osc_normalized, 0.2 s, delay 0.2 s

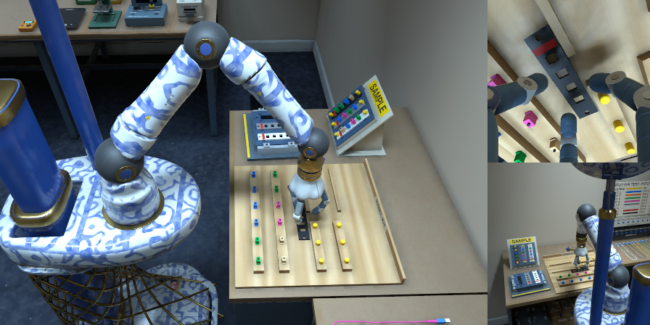R 513 14 54, 1 -1 -100, 53 -85 1, 46, tips 0 -31 146, 27 15 146, -27 15 146. Base. Camera 349 -694 962, 0 70 -71, 100 -1 -1

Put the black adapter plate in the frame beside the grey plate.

[-0.003, 0.005, -0.056, 0.013, 0.005, -0.014, 0.33, 0.000, 0.000, 0.000, 0.000, 0.000, 0.000, 0.000, 0.000, 0.000, 0.000, 0.000, 0.000]
